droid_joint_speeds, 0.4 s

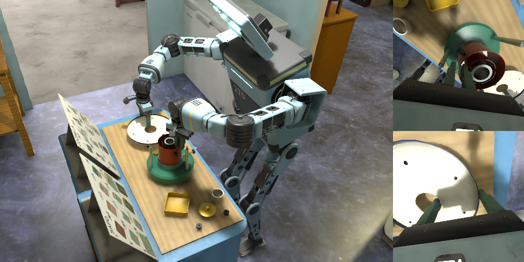R joints 94 56 -94 97 81 -76 42, 480 -333 62, -1 1 -100, 0 -100 -1, 90. L joints 117 19 -104 99 -83 78 -70, 454 46 180, 0 0 -100, 53 -85 0, 15. Torso joints 472. Base. Camera 937 1118 1247, -36 -68 -64, -89 45 2

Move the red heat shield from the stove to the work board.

[0.00, 0.00, 0.00, 0.00, 0.00, 0.00, 0.00, 0.27, -0.02, -0.01, -0.01, -0.01, -0.01, -0.01, 0.00, 0.87, 0.000, 0.000, 0.000, 0.000]
